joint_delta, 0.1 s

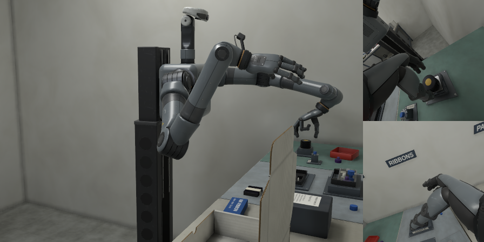R joints 10 45 44 126 -114 82 -119, 489 -317 1186, 56 65 -51, 80 -58 14, 96, tips 17 -13 122, 29 106 123, 6 107 125, -18 107 121. L joints 79 48 -80 65 115 -111 -143, 572 258 877, 0 1 -100, 100 3 0, 68, tips 17 -5 124, 27 -89 125, 6 -88 124, -13 -40 67. Torso joints 596. Base. Camera 542 -1565 1232, -31 94 -17, 95 32 0

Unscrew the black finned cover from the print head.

R500500500500500500499500 L482484499485484515490480t500488500i499512500m500512500r500500500 B500500500
